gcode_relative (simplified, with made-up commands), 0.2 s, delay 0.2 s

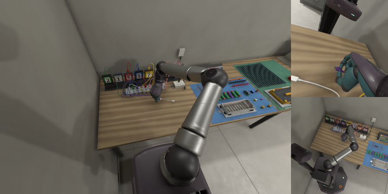R 508 -55 61, 2 -8 -100, -83 56 -6, 0, tips 17 37 105, 18 58 107, 7 45 62, -10 44 56, -22 42 50. Base. Camera 16 138 759, 60 -12 -79, -19 -98 0

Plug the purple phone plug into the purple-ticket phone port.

G91 G1 X8.5 Y-4.2 Z21.9 A4.6 B-5.7 C-3.3 S0.0
M100 (thumb) 0.2 -0.5 1.1
